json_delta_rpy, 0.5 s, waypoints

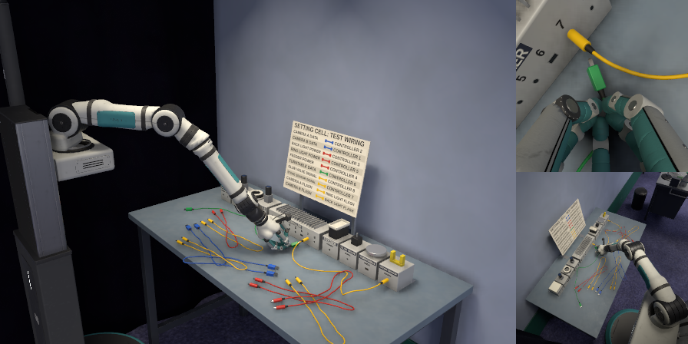R 664 -466 838, 59 -17 -79, -76 21 -61, 7, tips 0 -12 147, 13 -5 147, 8 9 146, -8 8 146, -13 -5 148. Base. Camera -459 -1714 1748, 59 73 -34, 78 -63 0

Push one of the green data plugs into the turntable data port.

{"arm": {"position": {"x": 0.0, "y": -0.3, "z": -2.7}, "rotation": {"roll": 0.0, "pitch": -0.1, "yaw": 0.0}, "grip": 0.01, "thumb": {"thumb_x": 0.0, "thumb_y": 3.4, "thumb_z": -1.4}, "index": {"index_x": -4.6, "index_y": 1.8, "index_z": -1.9}, "middle": {"middle_x": -2.8, "middle_y": -1.7, "middle_z": -0.9}, "ring": {"ring_x": 2.3, "ring_y": -0.4, "ring_z": -1.0}, "little": {"little_x": 5.1, "little_y": 2.4, "little_z": -2.1}}}
